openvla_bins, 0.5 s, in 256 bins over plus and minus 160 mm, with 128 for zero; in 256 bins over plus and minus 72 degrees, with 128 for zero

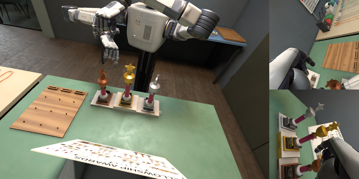R -138 -156 741, -22 90 37, 71 41 -58, 55, tips 15 -1 124, 15 94 126, 6 44 75, -10 40 66, -22 39 60. L -134 -239 578, -19 79 58, 80 -22 56, 38, tips 15 -10 124, 15 -83 126, 7 -43 74, -10 -40 66, -21 -39 59. Base. Camera 1417, 12 -71 -69

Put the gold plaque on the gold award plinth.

88 71 111 132 160 138 146 128 128 128 128 128 128 128 128 128 128 128 128 128 128 128 128 128 128 128 128 128 101 128 128 128 128 128 128 128 128 128 128 128 128 128 128 128 128 128 128
